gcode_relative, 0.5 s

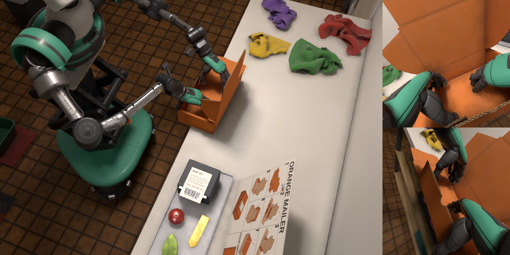R 524 -23 819, -1 -6 -100, 84 55 -4, 96, tips 16 -9 123, 21 106 124, 5 107 125, -12 107 122, -28 104 102. L 578 93 846, 4 -31 -95, -99 8 -6, 75, tips 15 -2 124, 21 -92 125, 4 -92 125, -12 -92 122, -28 -94 107. Base. Camera 819 -864 2073, -18 51 -84, 94 34 0

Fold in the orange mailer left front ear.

T2 G91 G1 X16.5 Y83.2 Z-0.5 A-9.4 B0.9 C-0.2 S75.6
T2 M100 (thumb) -1.1 0.0 0.1
